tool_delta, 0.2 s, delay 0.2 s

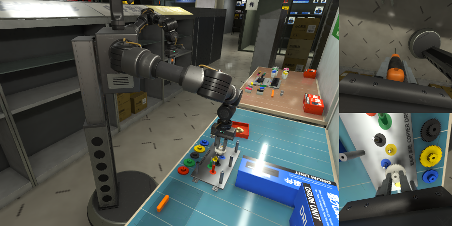R 271 617 845, 0 100 0, -86 0 51, 21. L 19 370 1525, 0 100 0, -54 0 -84, 33. Base. Camera 661, 1 45 89, 100 -2 0

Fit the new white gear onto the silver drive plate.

R500500513500500500517 L500500500500500500469 B500500500
